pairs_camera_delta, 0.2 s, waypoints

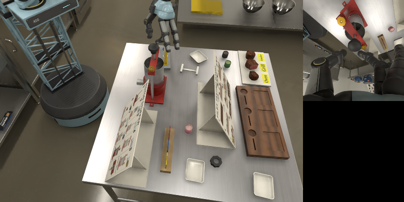R 15 -299 1017, -22 73 64, 66 60 -45, 31, tips 0 -32 174, 30 118 162, 0 23 175, -30 118 163. Base. Camera 1024, -2 -59 -81

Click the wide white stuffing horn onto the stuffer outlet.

position x=+11 y=-40 z=+18 rotation rx=-0.4 ry=-1.8 rz=-1.8 grip=+8 thumb thumb_x=+0 thumb_y=-3 thumb_z=+1 index index_x=+0 index_y=+7 index_z=-5 middle middle_x=+0 middle_y=+9 middle_z=+3 ring ring_x=+0 ring_y=+7 ring_z=-6 | base forward=+0 left=+0 turn_left=+0.0
